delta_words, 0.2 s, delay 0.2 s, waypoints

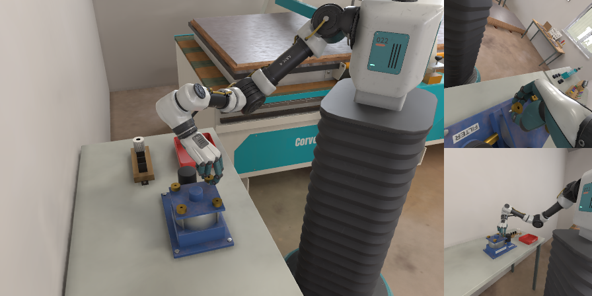R -41 601 807, 0 100 0, 80 0 -60, 16, tips 13 32 123, 24 62 125, 4 65 125, -10 43 56, -22 42 51. Base. Camera 754, 0 53 85, 100 1 0

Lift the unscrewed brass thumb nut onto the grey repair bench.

R away 1 tipaway 0 close 15t503529488i497485494m501485493r500500500l501499500 B500500500
